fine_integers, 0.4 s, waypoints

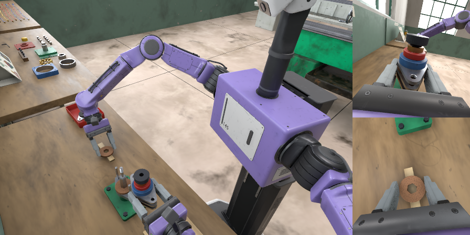R 552 -265 28, -14 55 -82, 97 24 -1, 58. L 489 93 197, 28 -96 0, -96 -28 0, 58. Base. Camera 566 435 718, -33 -71 -62, -92 39 4
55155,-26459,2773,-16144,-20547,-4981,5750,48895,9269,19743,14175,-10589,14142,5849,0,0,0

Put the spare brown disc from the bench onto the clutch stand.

54789,-23523,9822,-16153,-20559,-5019,4701,48885,9241,20013,14178,-10589,14169,4827,11,1,0
